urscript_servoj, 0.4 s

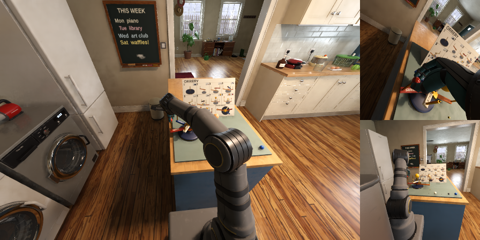R joints -5 24 21 79 -38 51 64, 586 159 1027, 5 13 -99, 93 -37 0, 16, tips 13 25 105, 20 53 106, 5 54 105. Torso joints 496. Base. Head -5 39. Camera 25 152 1479, 77 -7 -63, -9 -100 0
servoj([-0.0934, 0.4223, 0.3745, 1.3838, -0.6635, 0.8828, 1.1251])
rq_move(206)
set_thumb([0.013, 0.025, 0.105])
set_index([0.020, 0.053, 0.106])
set_middle([0.005, 0.054, 0.105])
set_torso([0.496])
set_base([0.000, 0.000, 0.0000])
set_head([-0.0858, 0.6872])

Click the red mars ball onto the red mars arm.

servoj([-0.0922, 0.4203, 0.3760, 1.3779, -0.6592, 0.8902, 1.1193])
rq_move(254)
set_thumb([0.014, 0.040, 0.100])
set_index([0.019, 0.044, 0.103])
set_middle([0.005, 0.048, 0.103])
set_base([0.000, 0.000, 0.0001])
set_head([-0.0842, 0.6870])
